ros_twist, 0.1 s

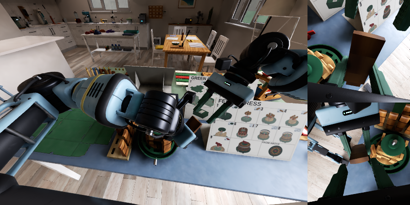R 421 -124 336, -33 48 -81, 82 57 1, 45. L 392 -79 262, 33 -49 -81, -83 -56 1, 39. Base. Camera 184 10 586, 73 9 -67, 12 -99 0

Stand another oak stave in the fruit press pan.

right_twist: {linear: {x: 0.000, y: 0.000, z: 0.000}, angular: {x: 0.00, y: 0.00, z: 0.00}}
right_gripper: {position: 0.045}
left_twist: {linear: {x: 0.000, y: 0.000, z: 0.000}, angular: {x: 0.00, y: 0.00, z: 0.00}}
left_gripper: {position: 0.026}
cmd_vel: {linear: {x: 0.000, y: 0.000}, angular: {z: 0.00}}
